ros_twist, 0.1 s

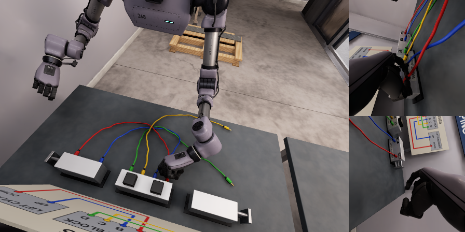R 436 -381 162, 47 -40 -79, 76 63 13, 11, tips 15 28 109, 23 65 110, 5 44 74, -11 40 66, -27 37 59. L 599 212 52, 65 -10 -75, -14 96 -24, 2, tips 15 -34 108, 22 -57 109, 5 -46 63, -12 -43 56, -28 -41 50. Base. Camera 778 227 700, -60 -8 -79, -24 97 9

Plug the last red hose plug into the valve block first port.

right_twist: {linear: {x: 0.000, y: 0.000, z: 0.000}, angular: {x: 0.00, y: 0.00, z: 0.00}}
right_gripper: {position: 0.012}
right_thumb: {thumb_x: 0.000, thumb_y: 0.000, thumb_z: 0.000}
right_index: {index_x: 0.000, index_y: 0.000, index_z: 0.000}
right_middle: {middle_x: 0.000, middle_y: 0.000, middle_z: 0.000}
right_ring: {ring_x: 0.000, ring_y: 0.000, ring_z: 0.000}
right_little: {little_x: 0.000, little_y: 0.000, little_z: 0.000}
left_twist: {linear: {x: 0.004, y: 0.003, z: 0.002}, angular: {x: -0.01, y: -0.23, z: 0.05}}
left_gripper: {position: 0.000}
left_thumb: {thumb_x: 0.000, thumb_y: 0.000, thumb_z: 0.000}
left_index: {index_x: 0.000, index_y: 0.000, index_z: 0.000}
left_middle: {middle_x: 0.000, middle_y: 0.000, middle_z: 0.000}
left_ring: {ring_x: 0.000, ring_y: 0.000, ring_z: 0.000}
left_little: {little_x: 0.000, little_y: 0.000, little_z: 0.000}
cmd_vel: {linear: {x: 0.000, y: 0.000}, angular: {z: 0.00}}
